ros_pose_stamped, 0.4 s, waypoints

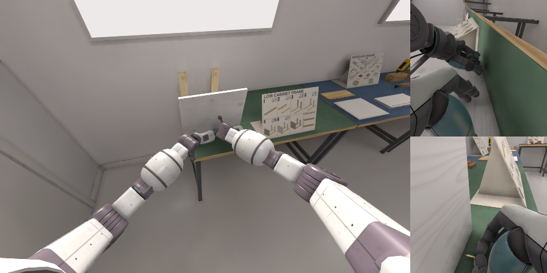R 858 -157 808, 50 16 -85, 29 -96 -1, 0, tips 25 49 134, 28 67 136, 8 55 84. L 806 27 849, 80 16 -58, -28 95 -13, 119, tips 21 14 152, 33 -130 154, 9 -130 155. Base. Head 2 46. Camera 126 3 1537, 70 3 -72, 4 -100 0
right_pose: {position: {x: 0.8582, y: -0.1567, z: 0.8084}, orientation: {x: -0.951, y: -0.141, z: -0.271, w: 0.044}}
right_gripper: {position: 0.0000}
right_thumb: {thumb_x: 0.0247, thumb_y: 0.0486, thumb_z: 0.1338}
right_index: {index_x: 0.0281, index_y: 0.0669, index_z: 0.1360}
right_middle: {middle_x: 0.0085, middle_y: 0.0549, middle_z: 0.0845}
left_pose: {position: {x: 0.8065, y: 0.0268, z: 0.8491}, orientation: {x: -0.158, y: 0.874, z: 0.006, w: 0.460}}
left_gripper: {position: 0.1190}
left_thumb: {thumb_x: 0.0212, thumb_y: 0.0137, thumb_z: 0.1518}
left_index: {index_x: 0.0333, index_y: -0.1296, index_z: 0.1538}
left_middle: {middle_x: 0.0089, middle_y: -0.1300, middle_z: 0.1550}
base: {forward: 0.0000, left: 0.0000, turn_left: 0.000}
head: {pan: 0.036, tilt: 0.802}

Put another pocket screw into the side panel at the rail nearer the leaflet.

right_pose: {position: {x: 0.8647, y: -0.1553, z: 0.8047}, orientation: {x: -0.951, y: -0.116, z: -0.256, w: 0.126}}
right_thumb: {thumb_x: 0.0252, thumb_y: 0.0518, thumb_z: 0.1325}
right_index: {index_x: 0.0286, index_y: 0.0639, index_z: 0.1341}
right_middle: {middle_x: 0.0085, middle_y: 0.0549, middle_z: 0.0847}
left_pose: {position: {x: 0.8000, y: 0.0305, z: 0.8475}, orientation: {x: -0.100, y: 0.857, z: -0.054, w: 0.502}}
left_thumb: {thumb_x: 0.0214, thumb_y: 0.0133, thumb_z: 0.1523}
left_index: {index_x: 0.0334, index_y: -0.1293, index_z: 0.1539}
left_middle: {middle_x: 0.0089, middle_y: -0.1303, middle_z: 0.1550}
base: {forward: 0.0001, left: 0.0001, turn_left: 0.000}
